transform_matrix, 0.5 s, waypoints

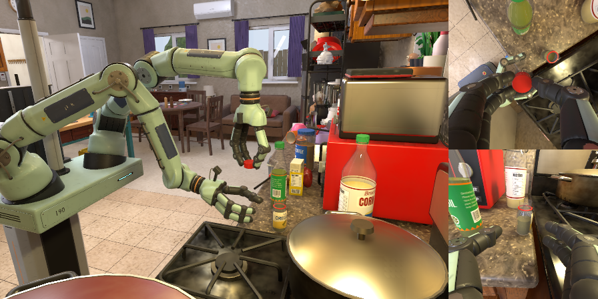R 752 44 63, 97 -1 -25, 0 -100 0, 79, tips 0 -52 177, 15 50 178, -15 50 178. L 741 66 209, 0 0 -100, 86 -51 0, 28, tips 0 26 177, 15 -25 178, -15 -25 178. Camera 985 -756 497, -36 89 -28, 93 36 -3
right matrix: 0.255 -0.005 0.967 0.752 0.003 -1.000 -0.006 0.044 0.967 0.004 -0.255 0.063; gripper: 0.079; thumb: 0.000 -0.052 0.177; index: 0.015 0.050 0.178; middle: -0.015 0.050 0.178
left matrix: 0.508 0.862 0.003 0.741 0.862 -0.508 0.000 0.066 0.001 0.003 -1.000 0.209; gripper: 0.028; thumb: 0.000 0.026 0.177; index: 0.015 -0.025 0.178; middle: -0.015 -0.025 0.178

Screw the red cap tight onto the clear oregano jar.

right matrix: 0.256 0.000 0.967 0.770 0.003 -1.000 -0.001 0.042 0.967 0.003 -0.256 0.058
left matrix: 0.348 0.938 -0.002 0.744 0.938 -0.348 0.001 0.059 0.000 -0.002 -1.000 0.232; gripper: 0.014; thumb: 0.000 0.024 0.175; index: 0.015 -0.022 0.177; middle: -0.015 -0.023 0.177
